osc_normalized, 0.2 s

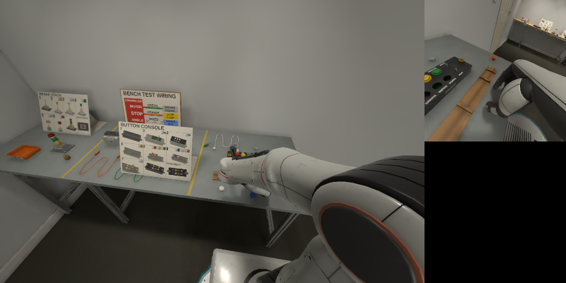R 478 16 926, 33 -1 -95, 10 -99 4, 25, tips 21 34 177, 22 99 178, 9 62 106, -14 57 94, -30 56 84. Base. Head 8 41. Camera 24 169 1578, 75 11 -66, 14 -99 0

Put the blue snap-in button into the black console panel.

[-0.176, 0.002, -0.040, -0.013, 0.002, -0.148, 0.62, 0.000, 0.000, 0.000, 0.000, 0.000, 0.000, 0.000, 0.000, 0.000, 0.000, 0.000, 0.000, 0.000, 0.000, 0.000, 0.000, 0.000, 0.000, 0.000, 0.000]
